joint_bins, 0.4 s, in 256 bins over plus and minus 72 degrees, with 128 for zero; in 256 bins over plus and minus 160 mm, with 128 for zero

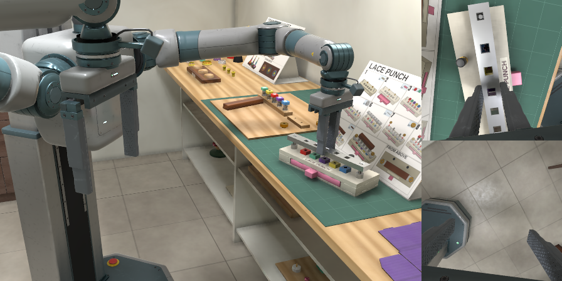R joints -1 116 20 119 -58 92 -145, 400 -451 1072, 0 0 -100, 0 -100 0, 128. L joints 95 31 -92 85 -86 91 21, 681 185 882, 0 1 -100, -54 -84 0, 30. Torso joints 587. Base. Camera 774 -987 1382, -32 86 -39, 94 35 0

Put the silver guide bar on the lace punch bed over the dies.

128 128 128 128 128 128 128 255 128 129 128 129 128 128 128 39 128 128 128 128
